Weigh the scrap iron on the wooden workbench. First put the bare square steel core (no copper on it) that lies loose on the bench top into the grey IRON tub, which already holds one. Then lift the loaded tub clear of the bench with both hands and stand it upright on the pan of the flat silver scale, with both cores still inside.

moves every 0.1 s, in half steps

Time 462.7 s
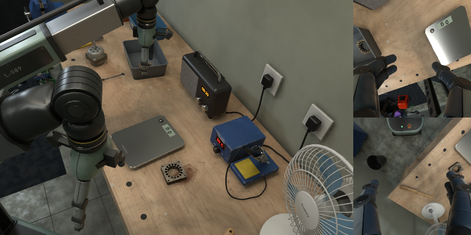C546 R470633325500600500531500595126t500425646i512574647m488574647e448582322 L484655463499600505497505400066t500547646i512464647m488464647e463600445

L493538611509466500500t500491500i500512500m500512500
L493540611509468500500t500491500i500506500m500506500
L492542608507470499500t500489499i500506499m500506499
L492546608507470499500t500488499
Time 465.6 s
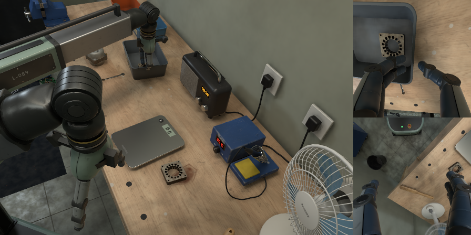C546 R470633325500600500531500595126t500425646i512574647m488574647e448582322 L481689507496599511531512406021t500519646i512481647m488481647e465629482

L498544503t500494500i500506500m500506500
L496536502t500494500i500506500m500506500
L499522502t500494500i500506500m500506500
Lt500494500i500506500m500506500
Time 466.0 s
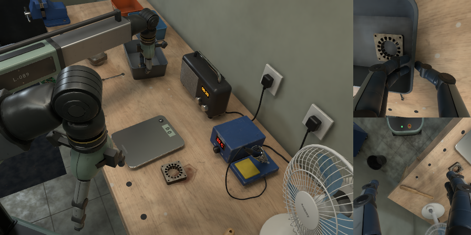C546 R470633325500600500531500595126t500425646i512574647m488574647e448582322 L480695507496599511531512406008t500513646i512488647m488488647e465634483

Lt500494500i500506500m500506500
Lt500494500i500506500m500506500
Lt500494497i500505498m500505498
Lt500483490i500514493m500514493
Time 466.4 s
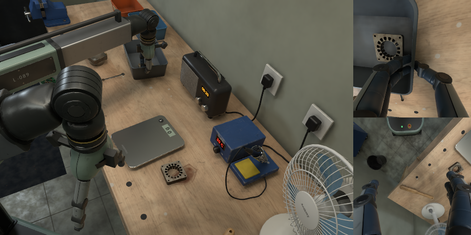C546 R470633325500600500531500595126t500425646i512574647m488574647e448582322 L480696507496599512531512406000t500508646i512492647m488492647e465635483

Lt500472481i500522487m500522487
Lt500470479i500524485m500524485
Lt500470480i500525486m500525486
Li500524486m500524486
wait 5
L498494499
hold
hold
L507494483
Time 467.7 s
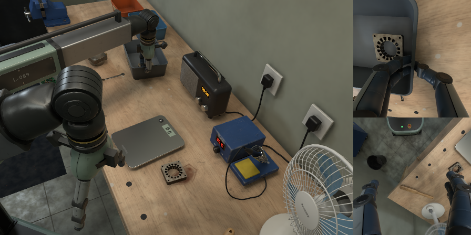C546 R470633325500600500531500595126t500425646i512574647m488574647e448582322 L480696507496599512531512406000t500507645i512493646m488493646e465635483

L516496468
L527496444
L533496429
L537496418
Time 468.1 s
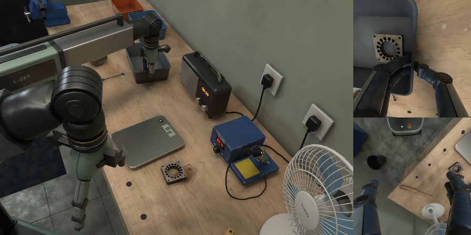C546 R470633325500600500531500595126t500425646i512574647m488574647e448582322 L485696499496599512531512406000t500507645i512493646m488493646e467635477

L540496413
L538496409
L534496407
L525496404
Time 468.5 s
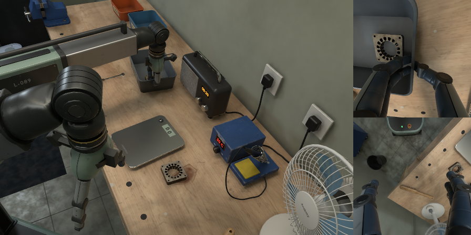C546 R470633325500600500531500595126t500425646i512574647m488574647e448582322 L491696485496599512531512406000t500507645i512493646m488493646e472635465

L514496402
L499494405
L484494406
L468494411
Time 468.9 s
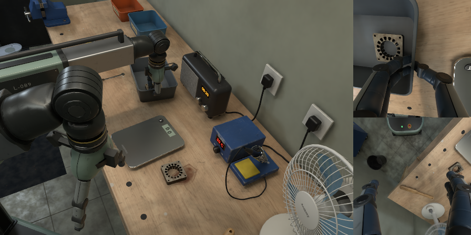C546 R470633325500600500531500595126t500425646i512574647m488574647e448582322 L490696470496599512531513406000t500507645i512493646m488493646e472635451

L453496416
L439496424
L430496433
L423496441
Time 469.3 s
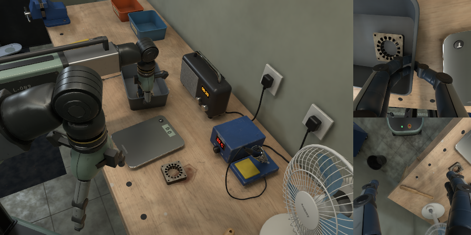C546 R470633325500600500531500595126t500425646i512574647m488574647e448582322 L482696459496599512530512406000t500507645i512493646m488493646e462635440

L419496445
L417496448
L419496452
L430496458
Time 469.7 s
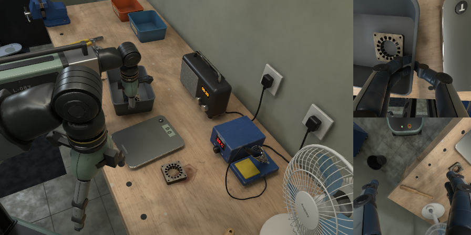C546 R470633325500600500531500595126t500425646i512574647m488574647e448582322 L468696450497599512530512406000t500507645i512493646m488493646e449635432

L444496466
L463496477
hold
hold
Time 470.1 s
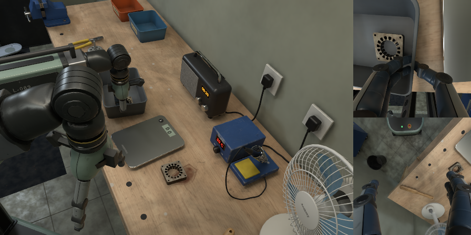C546 R470633325500600500531500595126t500425646i512574647m488574647e448582322 L462696447496599512530512406000t500507645i512493646m488493646e442635428

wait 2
L498492499t500477486i500519490m500519490
L498486499t500492496i500507497m500507497
L498474499t500501500i500499500m500499500
L501460498t500503500i500497500m500497500
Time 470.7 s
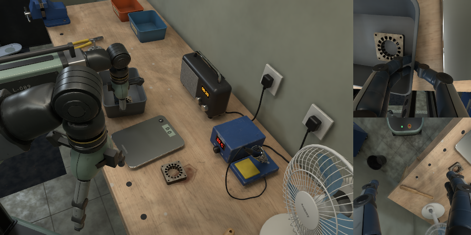C546 R470633325500600500531500595126t500425646i512574647m488574647e448582322 L462694447496599512531512406000t500508645i512492647m488492647e442634428

L502438497t500504500i500495500m500495500
L508420491t500516500i500483500m500484500
L521418471t500531499i500473500m500474500
L540428449498500499500t500536499i500466500m500468500
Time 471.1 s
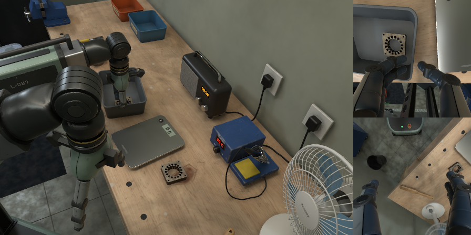C546 R470633325500600500531500595126t500425646i512574647m488574647e448582322 L462685446496599512531512406020t500519646i512482647m488482647e443625427

L556454430497498498500t500530500i500469500m500469500
L567478418
L571494411495498497500
L573500408495498497500
